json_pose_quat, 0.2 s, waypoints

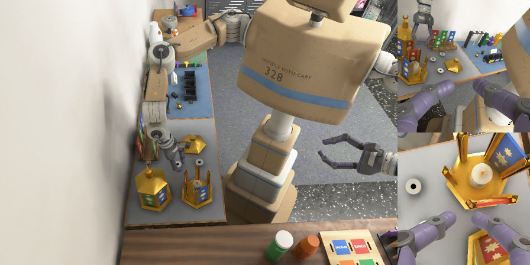R 431 -259 172, -14 29 -95, 94 35 -3, 16, tips 0 -16 146, 0 16 146. L 289 186 444, -10 -93 -35, -92 -5 39, 20, tips 0 18 146, 0 -18 146. Base. Camera 886 114 1074, -54 -35 -77, -53 85 0
{"right": {"position": [0.431, -0.259, 0.172], "rotation": [0.143, -0.563, -0.810, -0.082], "gripper": 0.016, "thumb": [0.000, -0.016, 0.146], "index": [0.000, 0.016, 0.146]}, "left": {"position": [0.289, 0.186, 0.444], "rotation": [0.495, 0.667, -0.481, 0.279], "gripper": 0.020, "thumb": [0.000, 0.018, 0.146], "index": [0.000, -0.018, 0.146]}, "base": [0.000, 0.000, 0.000]}

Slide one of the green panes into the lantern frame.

{"right": {"position": [0.422, -0.286, 0.171], "rotation": [0.160, -0.618, -0.761, -0.112], "thumb": [0.000, -0.017, 0.145]}, "left": {"position": [0.289, 0.185, 0.444], "gripper": 0.019, "thumb": [0.000, 0.019, 0.146], "index": [0.000, -0.019, 0.147]}}
